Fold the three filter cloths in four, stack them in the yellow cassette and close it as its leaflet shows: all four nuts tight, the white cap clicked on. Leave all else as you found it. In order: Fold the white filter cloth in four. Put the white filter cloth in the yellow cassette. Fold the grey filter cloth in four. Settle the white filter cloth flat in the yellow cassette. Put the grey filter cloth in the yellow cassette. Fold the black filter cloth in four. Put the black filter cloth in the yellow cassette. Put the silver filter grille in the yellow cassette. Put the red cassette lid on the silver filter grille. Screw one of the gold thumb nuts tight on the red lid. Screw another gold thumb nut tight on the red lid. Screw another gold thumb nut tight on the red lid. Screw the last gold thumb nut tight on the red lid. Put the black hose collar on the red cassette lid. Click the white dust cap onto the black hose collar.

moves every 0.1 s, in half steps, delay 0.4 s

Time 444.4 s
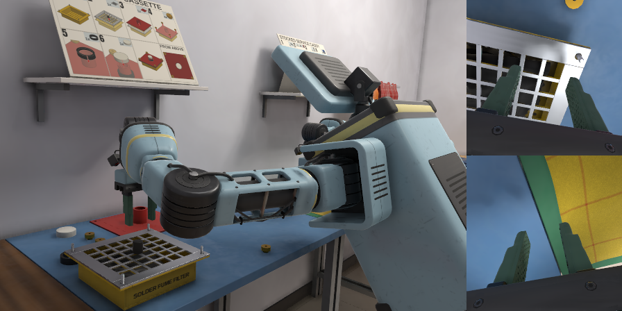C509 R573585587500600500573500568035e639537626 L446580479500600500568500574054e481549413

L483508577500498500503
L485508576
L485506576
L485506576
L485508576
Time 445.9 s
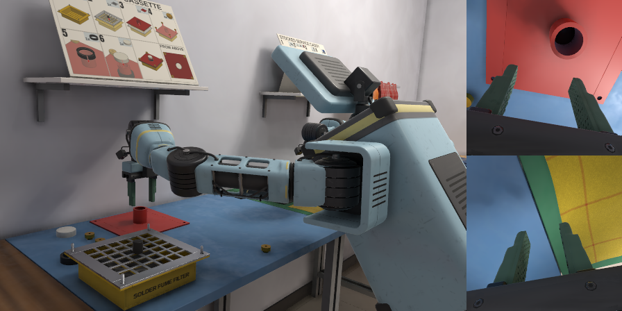C509 R573585587500600500573500568035e639537626 L432586539501600500567500574061e477546478

L496514501
hold
L500500500
hold
hold
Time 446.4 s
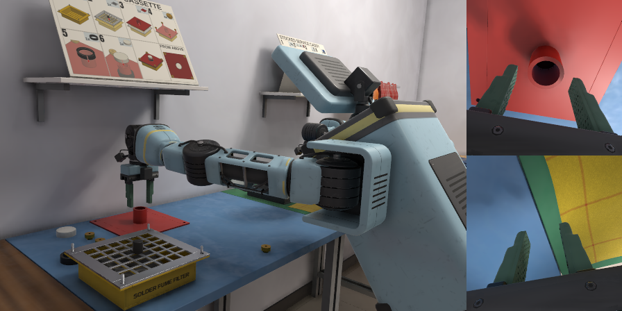C509 R573585586500600500573500568035e639537626 L430591546500600500567500574061e482545490

L500504500
L500508500
L500512500
L500514500500502500497
L500520503
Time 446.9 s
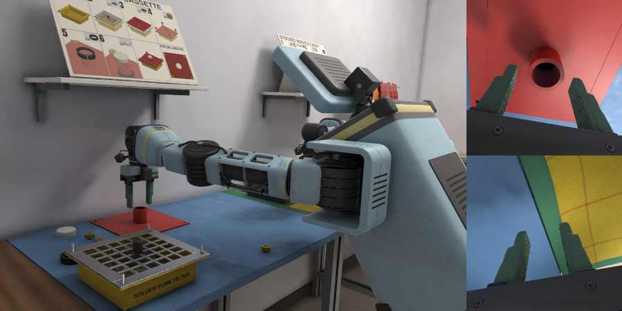C509 R573585587500600500573500568035e639537626 L430591546500600500567500574061e482545490

L500522503
L501524501
L500524500
L500522500
L500518500
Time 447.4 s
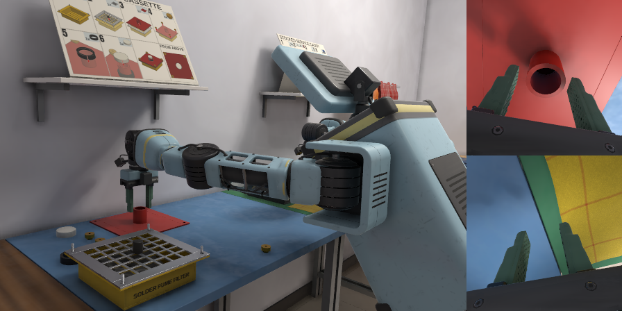C509 R573585587500600500573500568035e639537626 L430595546500600500568500574058e482547490

L500514500
L500510500
hold
hold
hold
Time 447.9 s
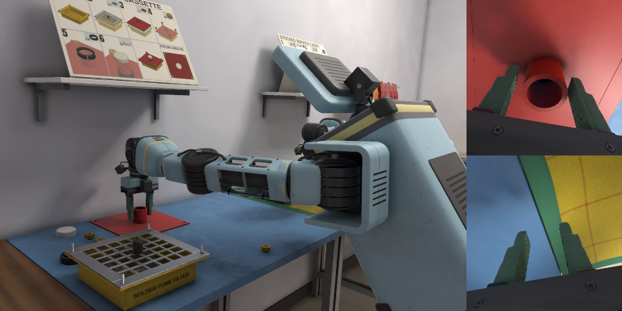C509 R573585587500600500573500568035e639537626 L430601546500600500568500574058e482550490

L500500500500500500460
L500500500500500500460
L500500500500500500460
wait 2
L499500499500500500460
L499500499500500500460
L500500500500500500490
L500500500500500500490
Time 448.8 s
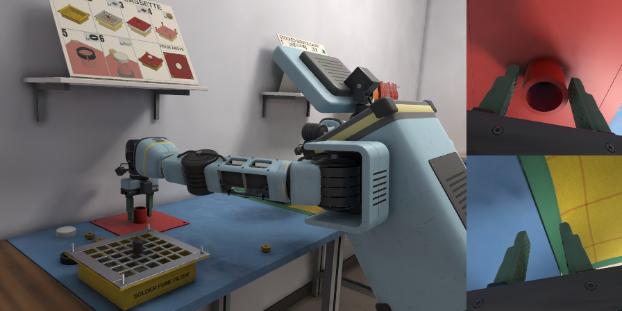C509 R573585587500600500573500568035e639537626 L430601546500600500568500574048e482551490

L500500500500500500490
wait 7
L500494500
L501486499
L501476499
L503470497
L510466493
L518466490
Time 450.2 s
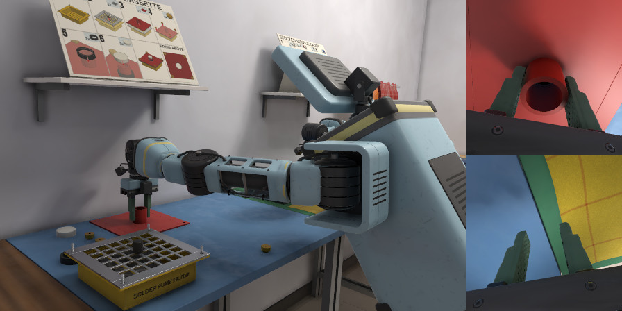C509 R573585587500600500573500568035e639537626 L430600546500600500568500574044e482550489

L526468482e477496448
L537472475e477500432
L543472470
L544472468
L544472468
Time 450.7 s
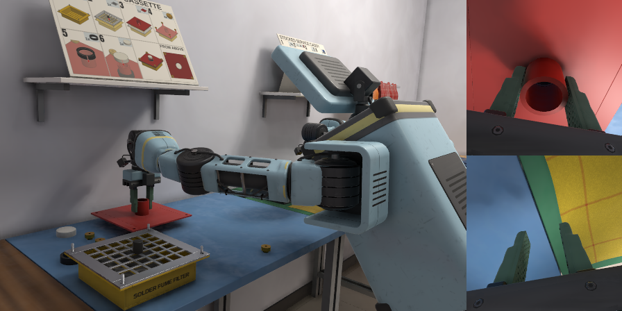C509 R573585587500600500573500568035e639537626 L433592544500600500568500574044e478549482

L543474467
L541472468e491490451
L540472467e493480450
L540470467e494472452
L540472467e497474452
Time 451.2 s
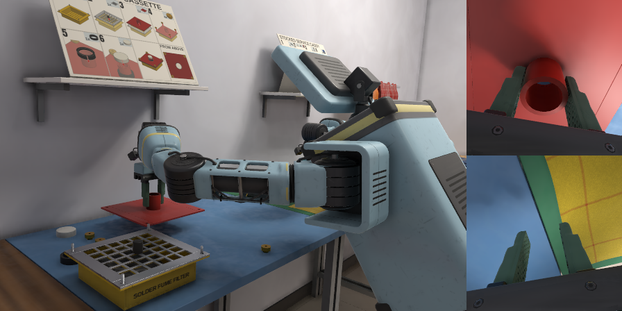C509 R573585587500600500573500568035e639537626 L445586535500600500568500574044e474550466

L537474466e498480459
L534476464e499480457
L526482457e501482450
L517484450e503486446
L510490445e504494448
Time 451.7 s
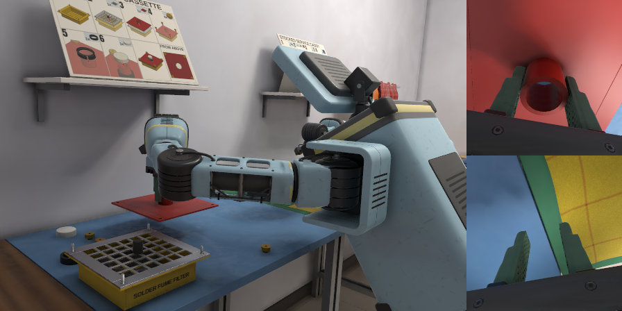C509 R573585587500600500573500568035e639537626 L455579526500600500568500574044e472544453

L507492445501502499500e505498449
L506494444e509500444
L507492442500502500500
L509492444
L507494442499502499500
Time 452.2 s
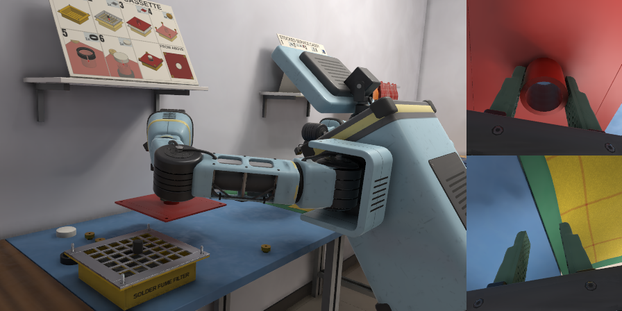C509 R573585587500600500573500568035e639537626 L459576513500600500568500573044e473542439

L504492442
L503492444
L497496446
L490498444
L489498443
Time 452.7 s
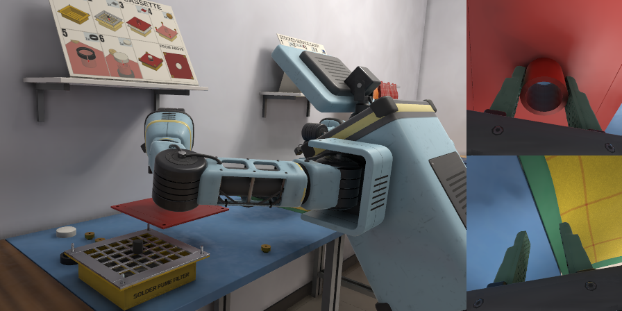C509 R573585587500600500573500568035e639537626 L461574497501600500569499572044e476542424

L487496444
L487496444
L487498444
L487500444
L487498444
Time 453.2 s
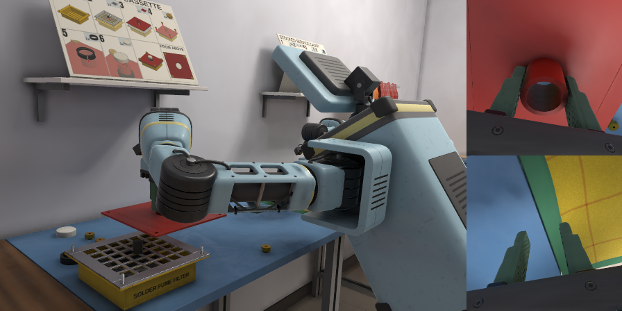C509 R573585587500600500573500568035e639537626 L458574482501600500569499572044e481543412

L487498444
L487498444
L487498444
L487498444
L487498450
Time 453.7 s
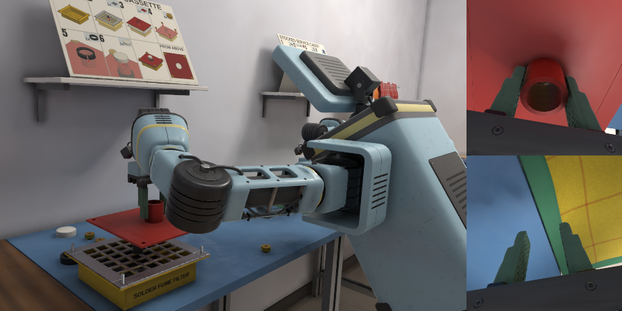C509 R573585587500600500573500568035e639537626 L455574467501600500569499572044e488544401

L489498458
L493504471
L495510483
L499514493
L501512499
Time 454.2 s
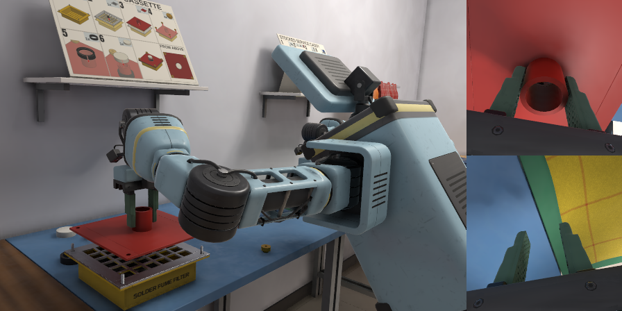C509 R573585587500600500573500568035e639537626 L451574453501600500569499572044e494543394

L501506501
hold
L500498500
hold
hold
